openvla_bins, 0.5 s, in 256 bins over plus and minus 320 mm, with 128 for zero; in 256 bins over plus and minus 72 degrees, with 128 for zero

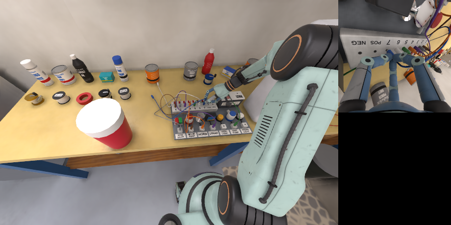R 236 -76 724, -57 43 70, -80 -46 -37, 4, tips 0 -15 146, 8 -1 142, -7 0 141. Base. Head -5 55. Camera 639, 0 -57 -82

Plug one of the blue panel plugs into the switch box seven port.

128 129 129 128 128 128 13 128 125 130 128 128 128 128 128 128 128 128 128 128 128
